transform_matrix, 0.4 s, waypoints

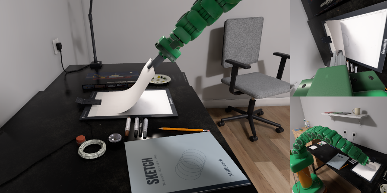R 452 -723 151, 69 -1 -73, -73 0 -69, 2. Camera 502 101 406, -3 -90 -43, -100 4 -2
matrix: -0.010 -0.727 0.687 0.452 -1.000 0.002 -0.013 -0.723 0.008 -0.687 -0.727 0.151; gripper: 0.002

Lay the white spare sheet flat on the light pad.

matrix: -0.011 -0.629 0.777 0.406 -1.000 0.005 -0.010 -0.723 0.003 -0.777 -0.629 0.077; gripper: 0.000
